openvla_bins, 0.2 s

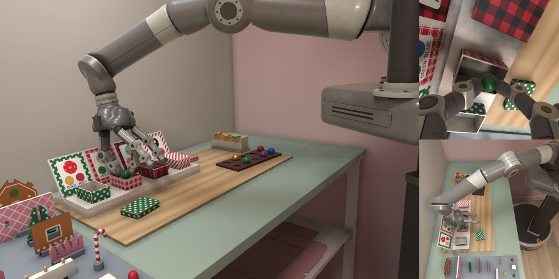R -235 77 924, 23 97 9, 90 -17 -40, 16, tips 0 -21 176, 30 108 169, 0 18 178, -30 108 169. Base. Camera 371, -5 -97 -24

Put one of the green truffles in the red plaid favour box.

128 128 128 128 128 128 3 128 128 128 128 128 128 128 128 128 128 128 128 128 128 128
